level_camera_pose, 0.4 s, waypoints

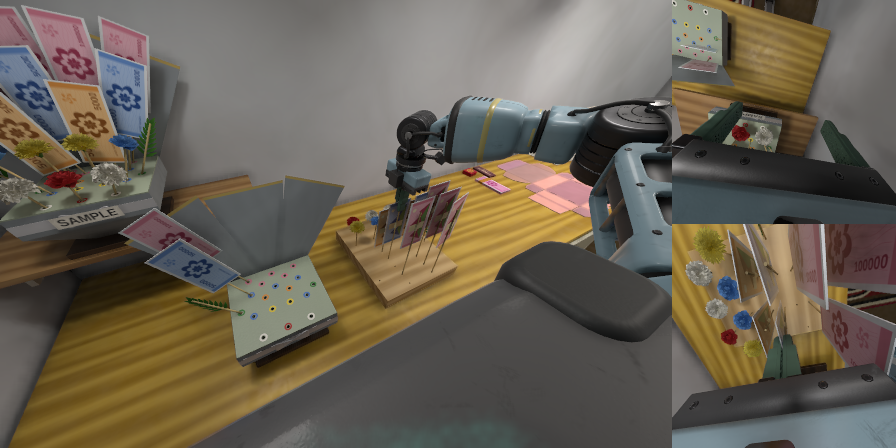R 180 378 509, 0 100 0, 45 0 -89, 1. L -535 79 200, 0 100 0, -90 -1 -43, 110. Base. Head -26 41. Camera 649, 0 66 75, 100 0 0
R545595377500600500545500411001 L366520300500600500410499457110 B500500500 E500500

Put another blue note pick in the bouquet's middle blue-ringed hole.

R545591377
